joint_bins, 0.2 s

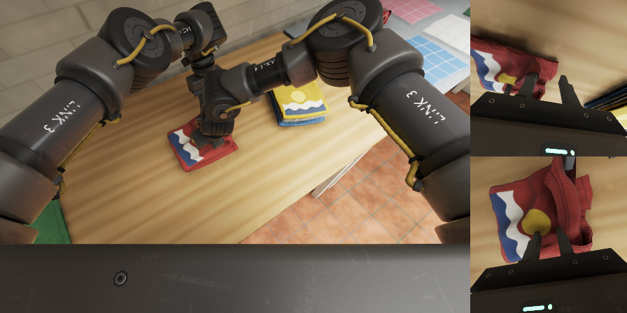R joints 90 -10 -122 86 -47 -19 -29, 520 88 43, 33 21 -92, 56 -83 0, 30. L joints 88 -11 -139 30 -60 50 -4, 640 79 78, -16 -10 -98, 56 -83 -1, 43. Torso joints 767. Base. Head 0 60. Camera 117 0 646, 50 0 -87, 0 -100 0

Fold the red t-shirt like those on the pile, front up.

122 128 131 123 127 124 122 71 128 128 127 127 130 130 128 100 127 128 128 128 128 128
